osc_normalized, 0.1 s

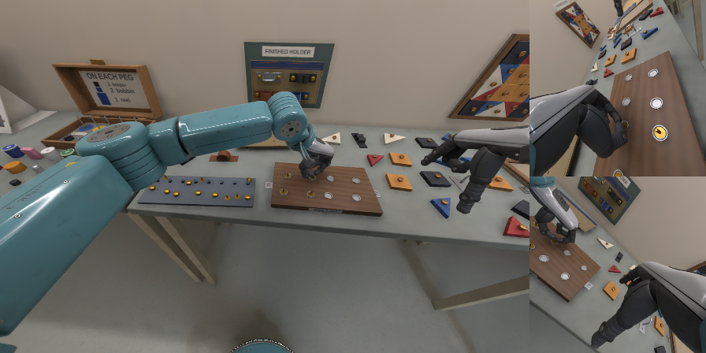R 468 -311 133, 0 0 -100, 100 0 0, 72, tips 15 -12 123, 16 105 124, 6 44 75. L 570 -96 26, 0 0 -100, -57 82 0, 0, tips 17 -36 107, 19 -51 108, 7 -44 67. Base. Head 5 46. Camera 207 8 380, 70 7 -72, 9 -100 0

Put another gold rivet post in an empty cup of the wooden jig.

[0.000, 0.000, 0.000, 0.000, 0.000, 0.000, -0.50, 0.000, 0.000, 0.000, 0.000, 0.000, 0.000, 0.000, 0.000, 0.000, 0.000, 0.000, 0.000, 0.000, 0.000, 0.000, 1.00, 0.000, 0.007, 0.001, 0.000, -0.007, 0.001, 0.000, 0.000, 0.000, 0.000, 0.000, 0.000, 0.000, 0.000]
